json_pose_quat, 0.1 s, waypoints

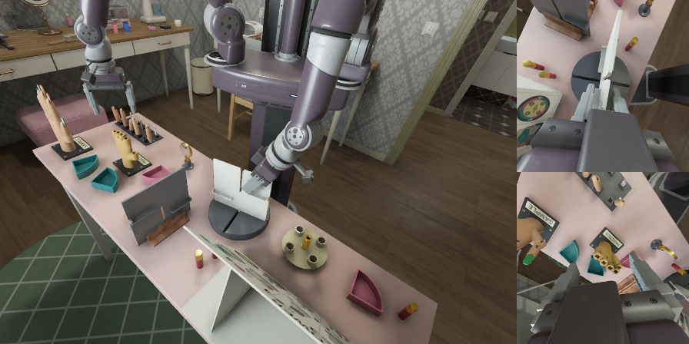R 260 -480 202, 0 0 -100, -46 89 0, 94. L 391 3 147, -9 -46 -88, -98 19 0, 32. Base. Camera 871 96 618, -74 -12 -66, -24 97 9
{"right": {"position": [0.260, -0.480, 0.202], "rotation": [0.000, -0.238, 0.971, 0.000], "gripper": 0.094}, "left": {"position": [0.391, 0.003, 0.147], "rotation": [0.187, 0.618, -0.748, 0.155], "gripper": 0.032}, "base": [0.000, 0.000, 0.000]}

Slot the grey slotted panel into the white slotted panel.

{"right": {"rotation": [0.008, -0.241, 0.971, 0.000]}, "left": {"position": [0.391, 0.003, 0.179], "rotation": [0.183, 0.620, -0.747, 0.156]}, "base": [0.000, 0.000, 0.001]}
